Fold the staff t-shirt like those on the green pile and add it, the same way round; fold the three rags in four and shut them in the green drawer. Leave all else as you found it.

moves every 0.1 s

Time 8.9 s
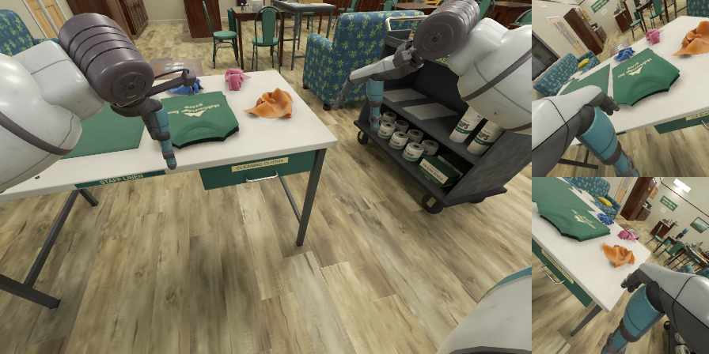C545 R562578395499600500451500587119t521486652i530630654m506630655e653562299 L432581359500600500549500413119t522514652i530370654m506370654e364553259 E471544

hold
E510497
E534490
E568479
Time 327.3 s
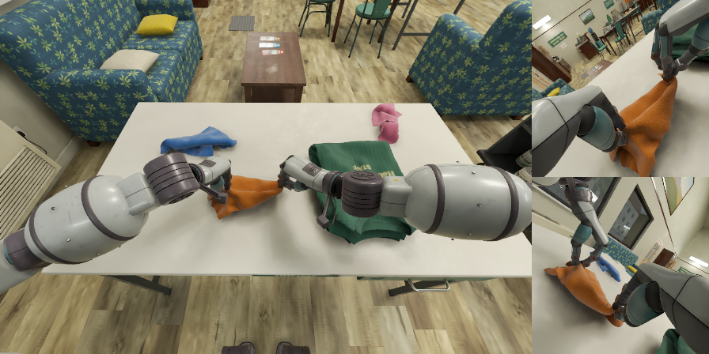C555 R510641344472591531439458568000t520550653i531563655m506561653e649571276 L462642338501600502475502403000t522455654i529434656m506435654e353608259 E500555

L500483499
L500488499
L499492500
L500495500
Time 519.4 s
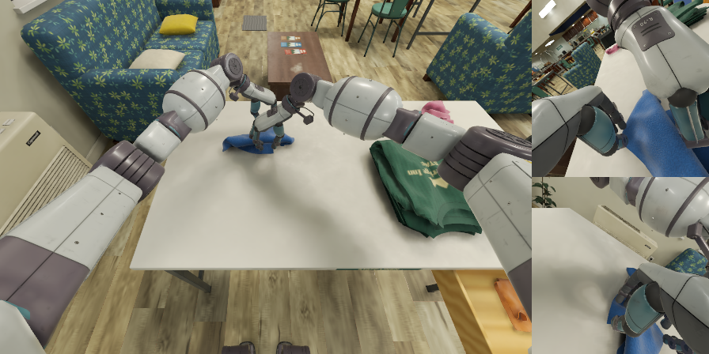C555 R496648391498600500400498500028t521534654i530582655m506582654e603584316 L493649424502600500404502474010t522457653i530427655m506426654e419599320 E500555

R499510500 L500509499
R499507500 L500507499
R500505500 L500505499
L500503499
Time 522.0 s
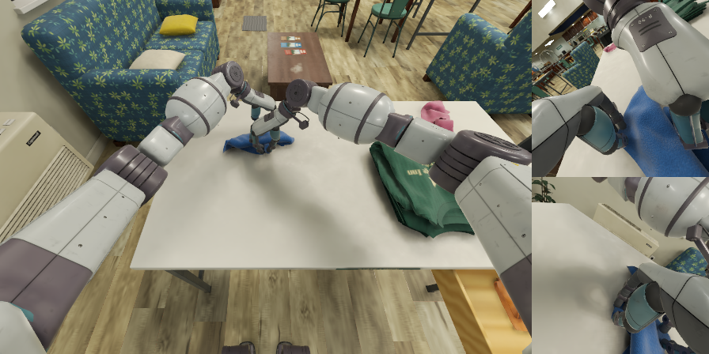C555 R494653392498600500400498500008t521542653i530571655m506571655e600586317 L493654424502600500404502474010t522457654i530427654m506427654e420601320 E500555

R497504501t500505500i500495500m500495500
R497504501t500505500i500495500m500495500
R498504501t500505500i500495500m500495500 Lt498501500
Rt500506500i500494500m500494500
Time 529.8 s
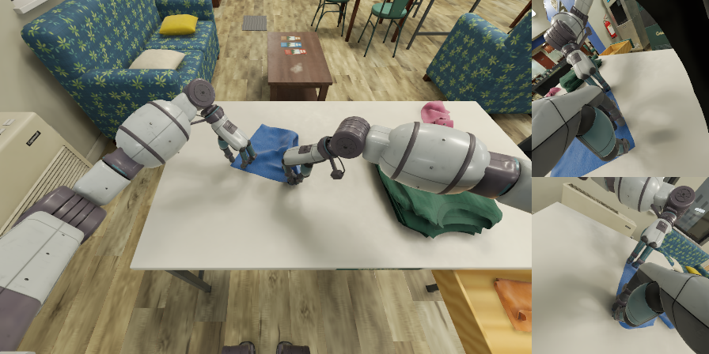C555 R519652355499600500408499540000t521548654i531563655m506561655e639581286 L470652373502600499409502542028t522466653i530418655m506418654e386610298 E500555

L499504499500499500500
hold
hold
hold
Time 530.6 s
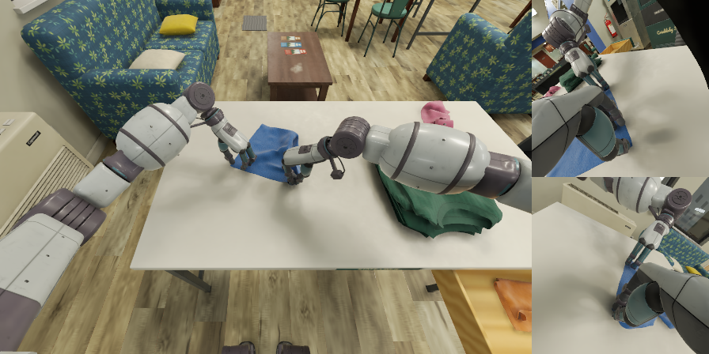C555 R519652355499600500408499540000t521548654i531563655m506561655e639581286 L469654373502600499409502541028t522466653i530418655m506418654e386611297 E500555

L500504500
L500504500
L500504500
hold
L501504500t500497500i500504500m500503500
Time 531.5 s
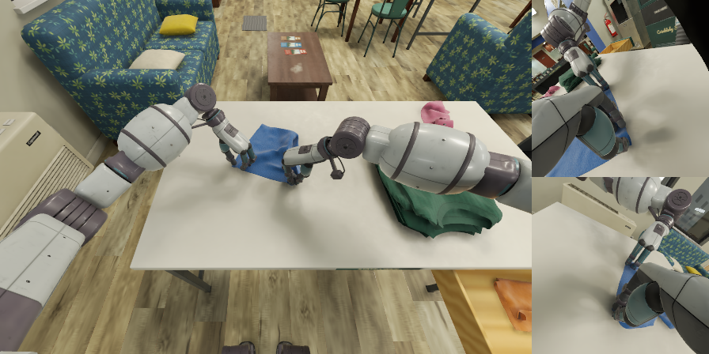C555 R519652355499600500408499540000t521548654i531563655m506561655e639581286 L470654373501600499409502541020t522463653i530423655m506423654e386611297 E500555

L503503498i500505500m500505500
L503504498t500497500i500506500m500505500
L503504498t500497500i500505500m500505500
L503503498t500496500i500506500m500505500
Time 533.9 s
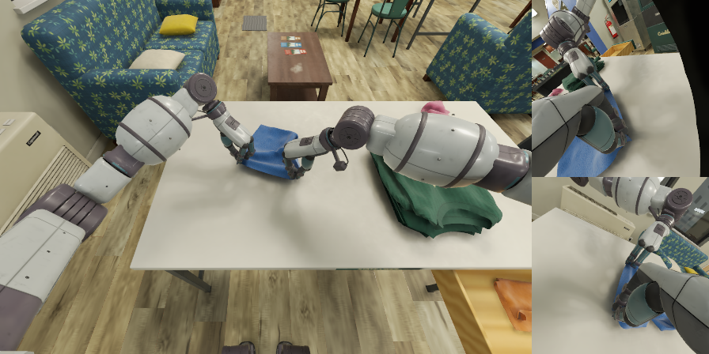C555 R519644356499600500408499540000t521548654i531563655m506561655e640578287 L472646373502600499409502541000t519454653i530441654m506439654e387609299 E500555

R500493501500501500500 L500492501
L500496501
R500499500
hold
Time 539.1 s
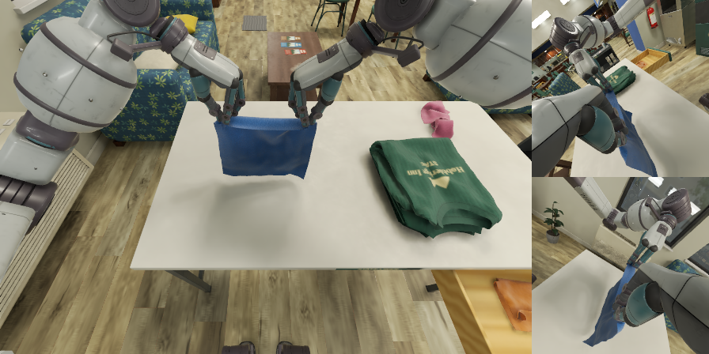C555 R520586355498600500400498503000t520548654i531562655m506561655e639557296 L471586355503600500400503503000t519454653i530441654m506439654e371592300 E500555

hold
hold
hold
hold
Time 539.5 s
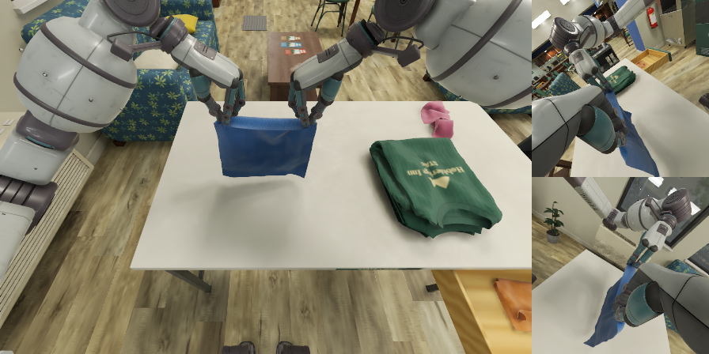C555 R520586355498600500400498503000t520548654i531562655m506561655e639557296 L471586355503600500400503503000t519454653i530441654m506439654e371592300 E500555

hold
hold
hold
hold
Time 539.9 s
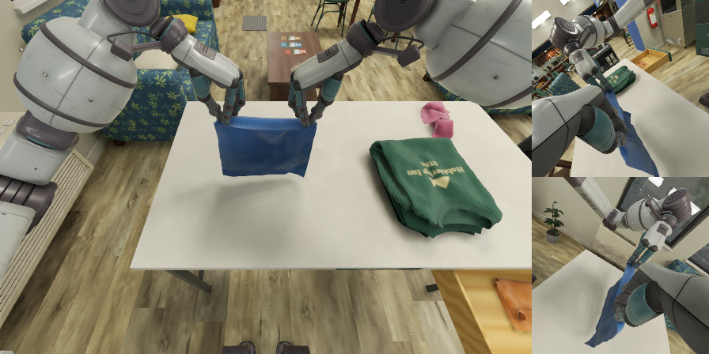C555 R520586355498600500400498503000t520548654i531562655m506561655e639557296 L471586355503600500400503503000t519454653i530441654m506439654e371592300 E500555

hold
hold
hold
R501506500 L500506500
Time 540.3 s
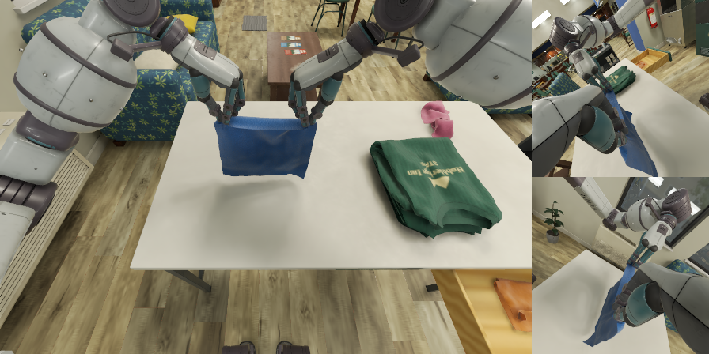C555 R520586355498600500400498503000t520548654i531562655m506561655e639557296 L471586355503600500400503503000t519454653i530441654m506439654e371592300 E500555

R501513500 L500513500
R501521501e501506498 L500521501
R500525503e500507498 L500524503
R500525508e498509500 L500525507
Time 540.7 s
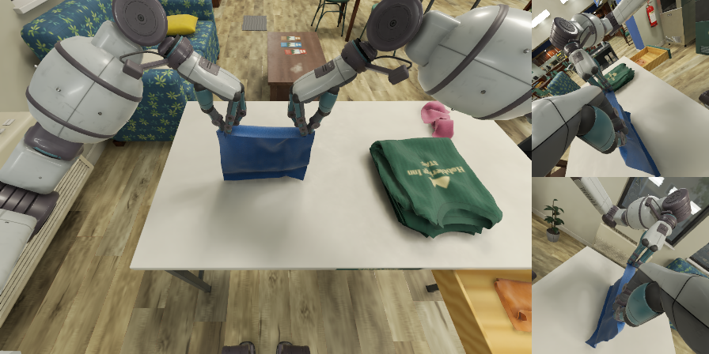C555 R521595356498600500400498503000t520548654i531562655m506561655e639559295 L471595356502600500400502503000t519454653i530441654m506439654e371595297 E500555

R500523513e495509503 L499522513
R500521517e493509506 L500521518
R500518520500500500500e492508507 L500518521
R500517521e491507508 L500517521
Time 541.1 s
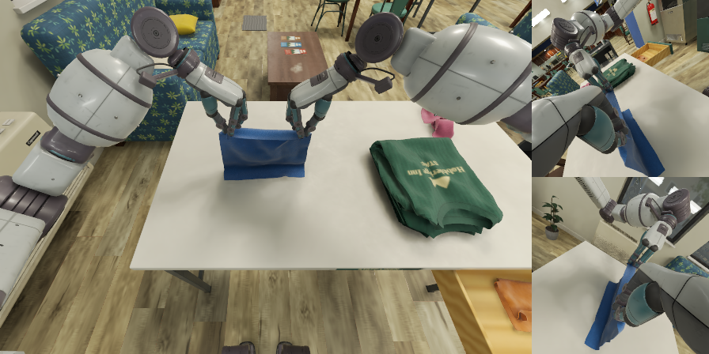C555 R521603362498600500400498503000t520548654i531562655m506561655e637563297 L471603362503600499400503503000t519454653i530441654m506439654e373598297 E500555

R500517522 L500516521
R500517522 L500517522
R500516522 L500516522
R500516522 L500515522
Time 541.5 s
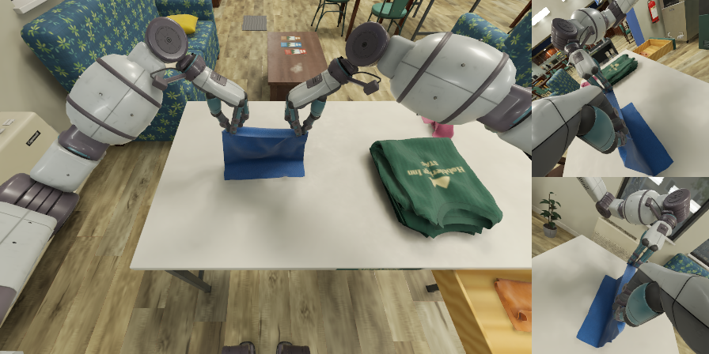C555 R520611373498600499400498503000t520548654i531562655m506561655e632566300 L471611373503600499400503503000t519454653i530441654m506439654e377599299 E500555

R500515522 L500515523
R500515523 L500515523
R500514523 L500514523
R500515523e488503510 L500514523
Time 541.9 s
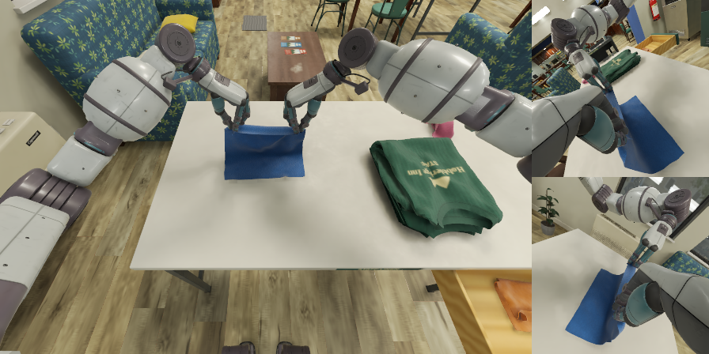C555 R520617383497600499400498503000t520548654i531562655m506561655e627570305 L470617383503600499400503503000t519454653i530441654m506439654e382600303 E500555

R500516522 L500515523
R500515523 L500515522
R500515523 L500515523
R500514523 L500515523
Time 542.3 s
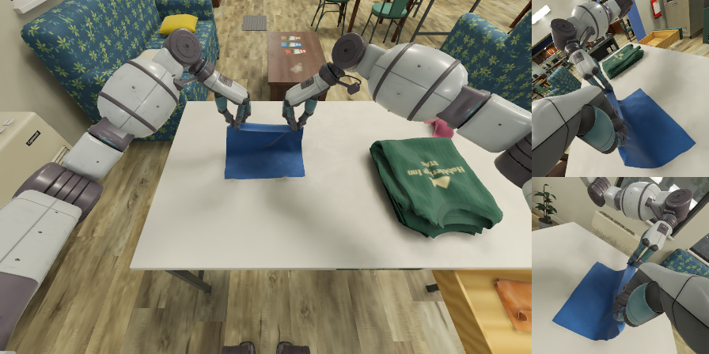C555 R520624393497600499400497503000t520548654i531562655m506561655e621572309 L470624393503600499400503503000t519454653i530441654m506439654e387600306 E500555

R500515521 L500515521
R500516514 L500516514
R500517504 L500517505
R501514491e506503494 L500514490
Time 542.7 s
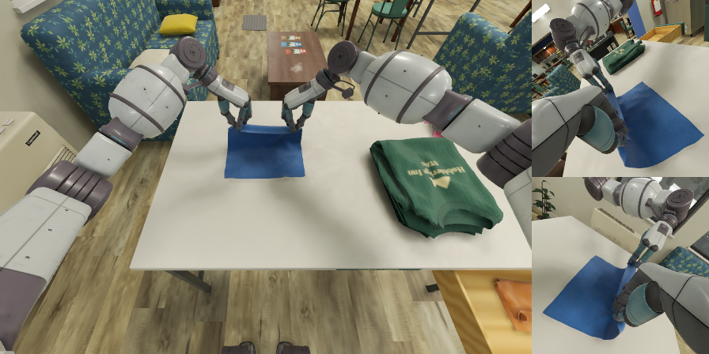C555 R520631397497600499400497503000t520548654i531562655m506561655e616575311 L470631397503600499400503503000t519454653i530441654m506439654e392601308 E500555

R500509479e513501489 L500509479
R500505475e515501488 L500505476
R500505478 L500505478
R501504484 L499504484
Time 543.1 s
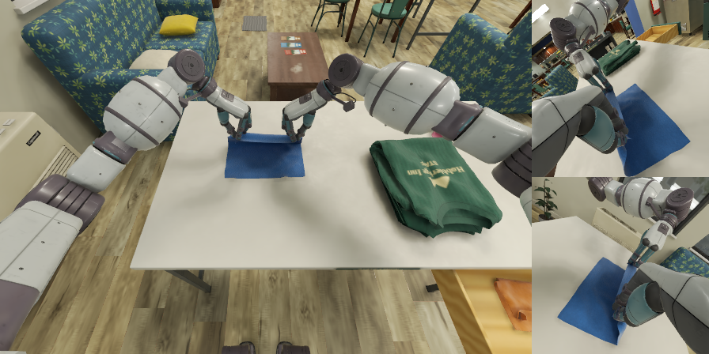C555 R521634388498600500400498503000t520548654i531562655m506561655e621576307 L470633388502600500400502503000t519454653i530441654m506439654e387605303 E500555

R500502490 L500503490
R500501495 L500501495500500500500
hold
hold
hold
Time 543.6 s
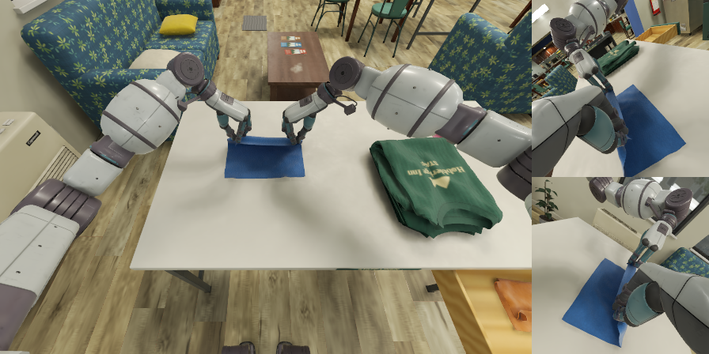C555 R520634386498600500400498503000t520548654i531562655m506561655e623576305 L470634386502600500400502503000t519454653i530441654m506439654e385606300 E500555

hold
R499502497 L500502496
R499504492 L499504492
R498506488 L498506487500499500500
R498506486500499500500 L498506485
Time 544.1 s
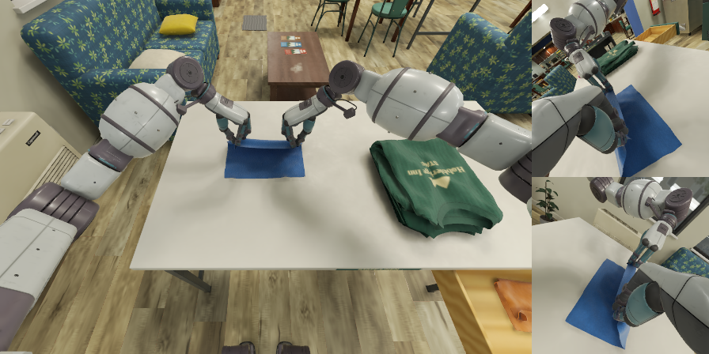C555 R520636383498600500400498503000t520548654i531562655m506561655e624577304 L470635383502600500400502503000t519454653i530441654m506439654e383607298 E500555

R498507484 L499508483e490503489
R498508484 L499509483499500500500
R499510485 L499509484
R500511485 L500510484
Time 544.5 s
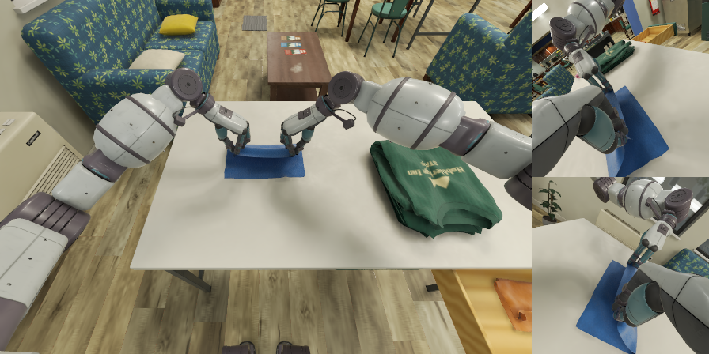C555 R519639376498600500400498502000t520548654i531562655m506561655e627579301 L470639376502600500400502502000t519454653i530441654m506439654e379609293 E500555

R500510484500499500500 L500510485
R500509484e507501493 L500510485500499500500
R500511485e506501493 L500511485
R500512486e505502493 L500512485
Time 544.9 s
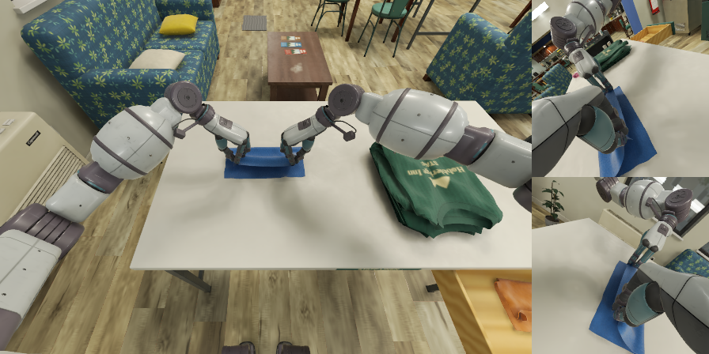C555 R519644370498600500400498502000t520548654i531562655m506561655e630580297 L470644369502600500400502502000t519454653i530441654m506439654e376612288 E500555

R500512486 L500513486
R500513487 L500514487
R500513490 L500512491
R500512493 L500512494
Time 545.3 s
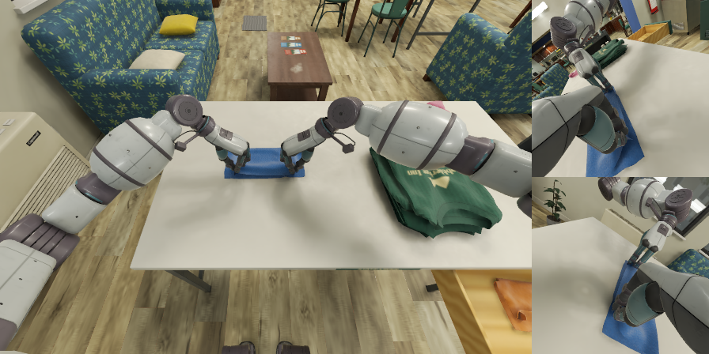C555 R519649365498600500400498502000t520548654i531562655m506561655e631582294 L470649364502600500400502502000t519454653i530441654m506439654e374614283 E500555

R500509498 L500510497
R500507500 L500508500
R500504501
R500502500
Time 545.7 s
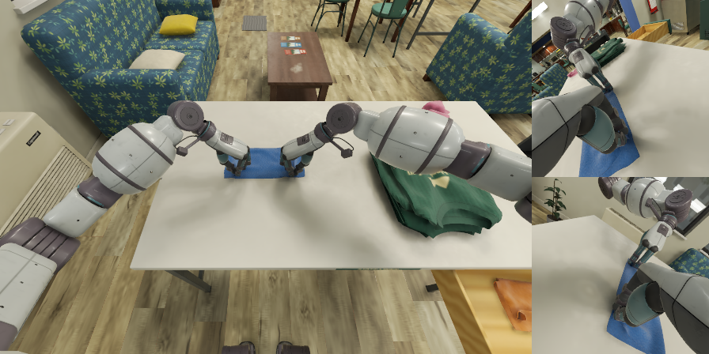C555 R519652364498600500400498502000t520548654i531562655m506561655e631584294 L470652363502600500400502502000t519454653i530440654m506439654e374615282 E500555

hold
hold
hold
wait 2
R501500500 L499500500
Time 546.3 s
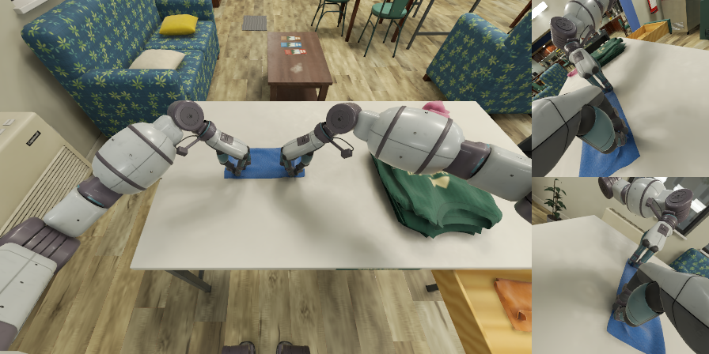C555 R519653364498600500400498502000t520548654i531562655m506561655e631584294 L470652363502600500400502502000t519454653i530440654m506439654e374615282 E500555

R502500500t502515495i498492497m500498498 L497500500t504487496i499506498m500502498
R503501500t501501497i499509501m499509499 L496500500t503499499i500492501m499491500
R503501500t501487499i499517500m500514500 L497500500t502511500i500482502m500485500
R503500500t501484500i500519501m500520501 L498501500t503514500i500479501m500479501
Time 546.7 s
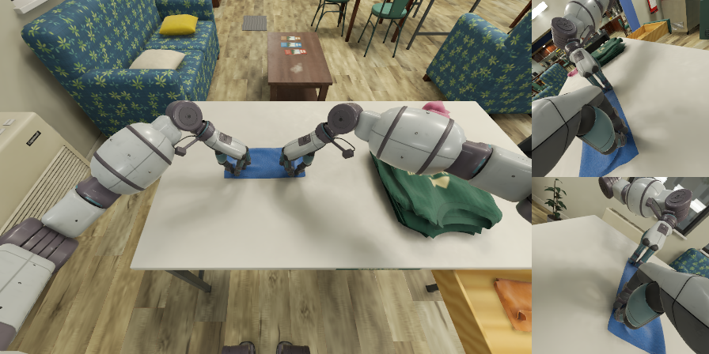C555 R520653364498600500400498502001t521547652i530569655m506568654e632584293 L468653363502600500400502502002t520455652i530435656m506431654e374615281 E500555

R503500501t501484501i500517500m500514500 L498500500t502514501i500481500m500487500
R503500501t500493501i500508500m500509500 L497500500t501507500i500487499m500492500
R503500500t500498500i500502499 L497500500t500502500i500495499
R502500500m500501500 L497500500
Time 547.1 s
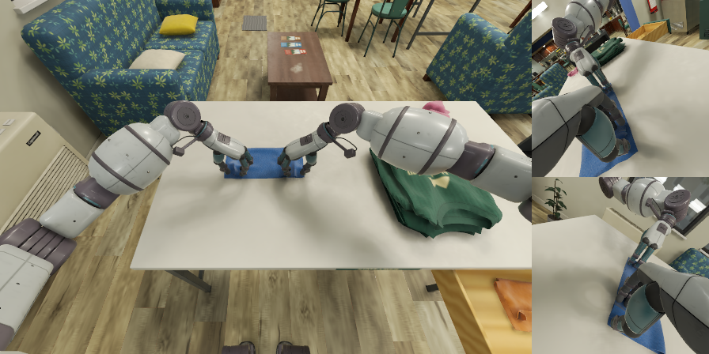C555 R522653364498600500400498502030t521532654i530584655m506583654e632583293 L467653363502600500400502502031t522468653i530416655m506417654e373615281 E500555

R502500500 L497500500i500501500
R503500500 L497500500
R503500500 L497501500t500499500
hold
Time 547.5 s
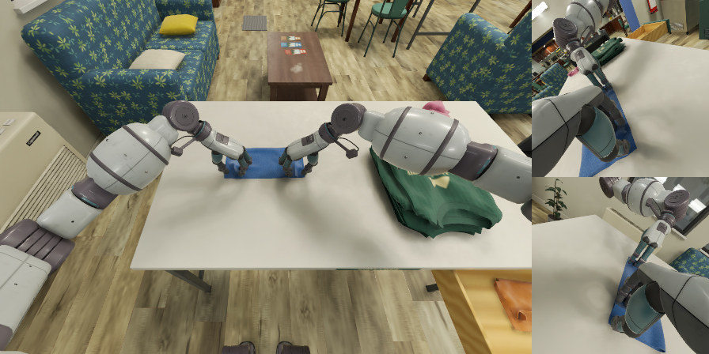C555 R523653364498600500400498502030t521533653i530583655m506583654e633583292 L466653363502600500400502502031t522468653i530417655m506417655e372615281 E500555

hold
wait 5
R500495499 L500495500
R501490499 L499489500
R501484500 L499483500501501499500
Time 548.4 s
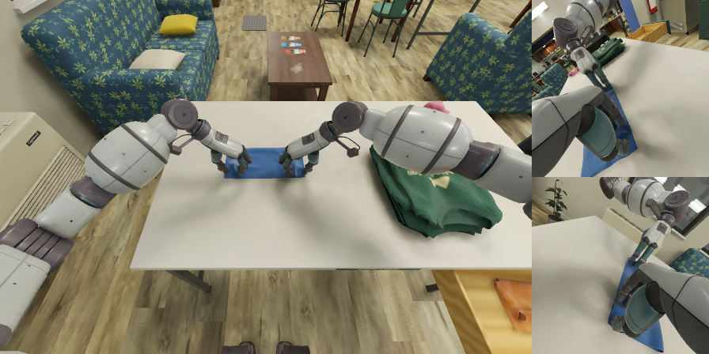C555 R523651364498600500400498501030t521533653i530583655m506583654e633582292 L466651363502600500400502502030t522467653i530417655m506417655e372614281 E500555

R501481501499501501500 L500481500
R500479503e503489504 L500479502500500500500
R500480505 L500480505
R499482507 L501482507
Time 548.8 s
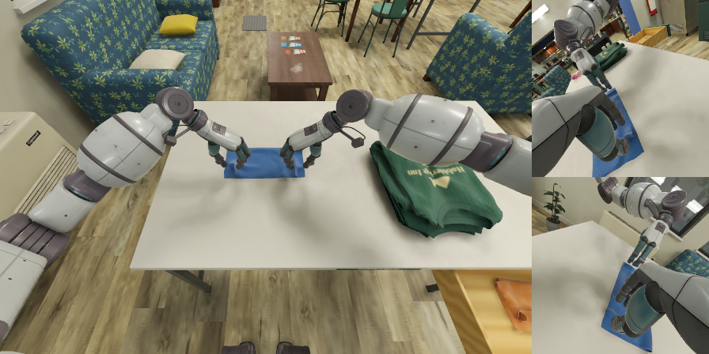C555 R523642365497600500400497502030t521533653i530583655m506583654e634578293 L466642364503600500400503502030t522467653i530417655m506417655e371611283 E500555

R498485507 L502484508
R499489506 L501489506
R500493504 L500493504
R500496503 L500497502
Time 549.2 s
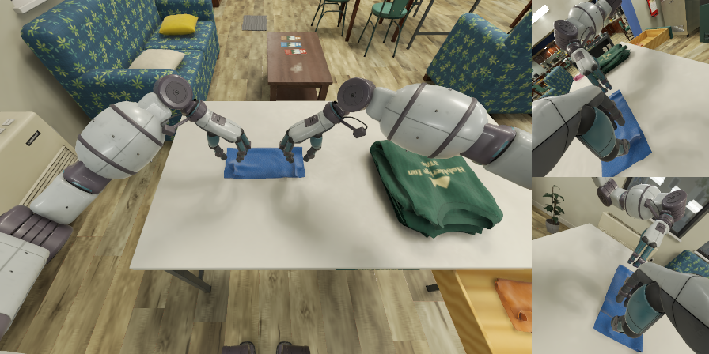C555 R523637367497600499400497502030t521533653i530583655m506583654e633577295 L466636366503600500400503502030t522467653i530417655m506417655e372609286 E500555

hold
L500500500
hold
R500500501t500498500i500501500m500502500 Lt500502500i500498500m500498500
R499500506t500495500i500505500m500505500 L501500499t500506500i500495500m500495500
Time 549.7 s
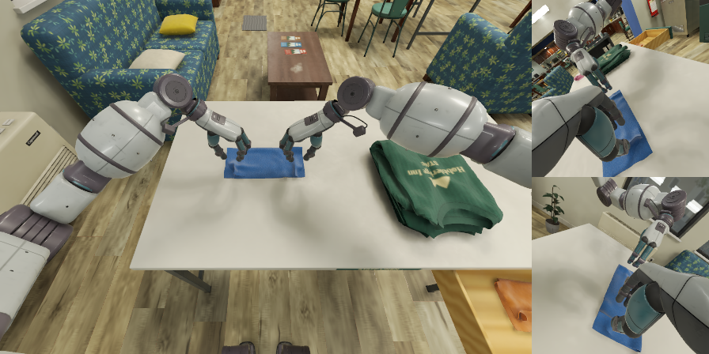C555 R523636368497600499400497502031t521532653i530584655m506584654e633577295 L466636367503600500400503502032t522468653i530416655m506416655e372609287 E500555

R498500512t500492500i500508500m500508500 L502500498t500508500i500492500m500492500
R496500519501499499500 L503500497500499500500m500494500
R494500524 L505500496
R491500525500499499500 L508501495500499500500
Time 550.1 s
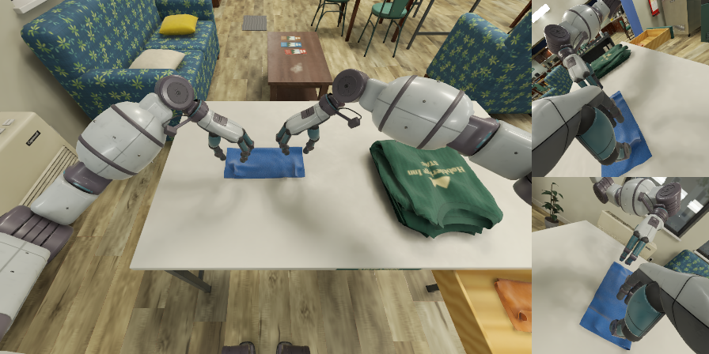C555 R521636376498600500400498501045t521525653i530591655m506591654e629577299 L468636365502600500400502501046t521475653i530409655m506409655e373610286 E500555

R489501524500499500500e480500518 L511501496
R486501522501499500500e480499517 L514500497500499500500
R483501519e480500517 L518500497
R479504515 L522503497
